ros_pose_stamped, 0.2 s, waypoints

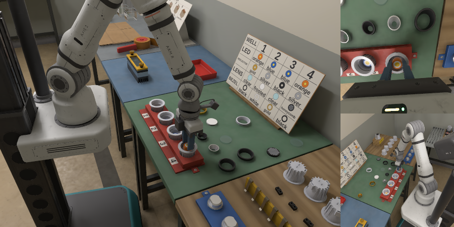R 432 -191 73, 0 0 -100, 19 -98 0, 28. Base. Camera 208 -900 727, 18 80 -58, 98 -22 1
pose: {position: {x: 0.4320, y: -0.1912, z: 0.0734}, orientation: {x: 0.995, y: 0.096, z: 0.002, w: 0.001}}
gripper: {position: 0.0285}
base: {forward: 0.0000, left: 0.0000, turn_left: 0.000}

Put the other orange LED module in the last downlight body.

pose: {position: {x: 0.4316, y: -0.1906, z: 0.0736}, orientation: {x: 0.996, y: 0.088, z: 0.003, w: 0.001}}
gripper: {position: 0.0355}
